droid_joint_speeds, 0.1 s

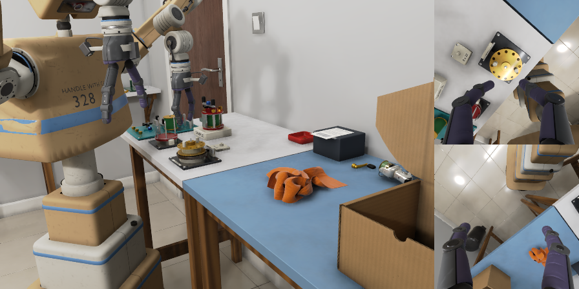R joints 154 27 -123 111 -71 49 77, 335 -235 1083, 0 0 -100, 0 100 0, 126, tips 0 -74 146, 0 74 147. L joints 135 23 -113 131 -60 26 -79, 289 176 964, 0 0 -100, -11 -99 0, 44, tips 0 30 146, 0 -30 147. Torso joints 443. Base. Camera 769 -939 1236, -31 91 -29, 95 31 -5

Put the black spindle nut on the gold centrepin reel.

[0.00, 0.00, 0.00, 0.00, 0.00, 0.00, 0.00, 0.00, 0.000, 0.000, 0.000, 0.000, 0.000, 0.000, 0.00, 0.01, 0.01, 0.00, -0.01, 0.01, 0.08, 0.65, 0.000, 0.000, 0.000, 0.000, 0.000, 0.000, 0.000, 0.000, 0.000, 0.00]
